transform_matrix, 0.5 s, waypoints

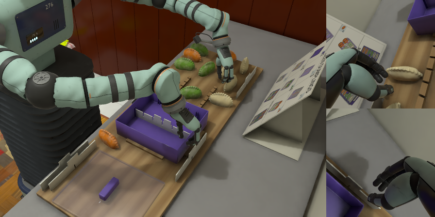R 651 -27 132, -13 0 -99, 99 0 -13, 14, tips 13 26 104, 18 53 106, 3 53 105. L 610 319 106, -1 -1 -100, -85 53 0, 15, tips 13 -26 104, 18 -53 106, 3 -53 105. Base. Camera 928 -603 842, -38 62 -68, 85 53 1
right matrix: -0.003 0.991 -0.131 0.651 1.000 0.003 0.000 -0.027 0.000 -0.131 -0.991 0.132; gripper: 0.014; thumb: 0.013 0.026 0.104; index: 0.018 0.053 0.106; middle: 0.003 0.053 0.105
left matrix: -0.530 -0.848 -0.006 0.610 -0.848 0.530 -0.008 0.319 0.010 0.001 -1.000 0.106; gripper: 0.015; thumb: 0.013 -0.026 0.104; index: 0.018 -0.053 0.106; middle: 0.003 -0.053 0.105
base: 0.000 0.000 0.000

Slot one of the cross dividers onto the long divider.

right matrix: -0.003 0.992 -0.129 0.668 1.000 0.003 -0.001 0.000 0.000 -0.129 -0.992 0.105; thumb: 0.013 0.026 0.105; middle: 0.003 0.052 0.105
left matrix: -0.129 -0.992 -0.001 0.655 -0.992 0.129 -0.002 0.422 0.003 0.001 -1.000 0.104; gripper: 0.014; index: 0.018 -0.053 0.105
